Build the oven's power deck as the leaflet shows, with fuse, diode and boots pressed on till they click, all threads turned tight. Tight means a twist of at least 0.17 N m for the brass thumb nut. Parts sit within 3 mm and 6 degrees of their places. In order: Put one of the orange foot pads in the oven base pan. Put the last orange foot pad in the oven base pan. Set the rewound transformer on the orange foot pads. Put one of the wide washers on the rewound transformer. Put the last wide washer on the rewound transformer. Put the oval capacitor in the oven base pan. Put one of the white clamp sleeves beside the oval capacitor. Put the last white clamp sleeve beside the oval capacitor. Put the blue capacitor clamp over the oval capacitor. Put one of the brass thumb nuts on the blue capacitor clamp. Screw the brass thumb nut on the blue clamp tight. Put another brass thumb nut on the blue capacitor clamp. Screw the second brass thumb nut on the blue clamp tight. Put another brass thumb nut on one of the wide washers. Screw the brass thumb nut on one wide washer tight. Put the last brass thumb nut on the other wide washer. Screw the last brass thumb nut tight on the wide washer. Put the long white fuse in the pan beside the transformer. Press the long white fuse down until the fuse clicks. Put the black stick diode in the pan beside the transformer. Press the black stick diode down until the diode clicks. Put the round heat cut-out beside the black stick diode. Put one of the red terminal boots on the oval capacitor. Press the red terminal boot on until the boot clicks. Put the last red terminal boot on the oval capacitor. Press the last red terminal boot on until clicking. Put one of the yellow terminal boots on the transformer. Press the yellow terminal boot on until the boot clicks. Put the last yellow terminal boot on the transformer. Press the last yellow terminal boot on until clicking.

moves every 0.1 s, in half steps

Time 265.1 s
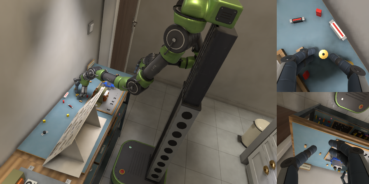C538 R541725576467594509515514402028t500476645i512522646m488522647e646657553 L443749519473593477438501578036t500525646i512476646m488468648e534669468

L502466498500502500500m500504499
L502460498500508500500t500498500i500502500m500507499
L502462498498518500500m500509499
L502466498496532498500t500494498i500504499m500506498
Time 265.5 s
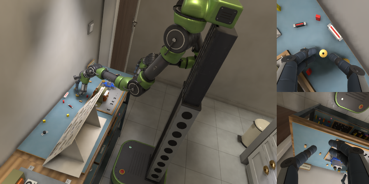C538 R541725576467594509515514402028t500476645i512522646m488522647e646657553 L443744519472593478442502581031t500524646i512477646m488475647e536670466

L502472498492550496500t500499500i500501500m500504499
L502476496488566494500t500501500
L502478496482582494500
L502482498480592494500
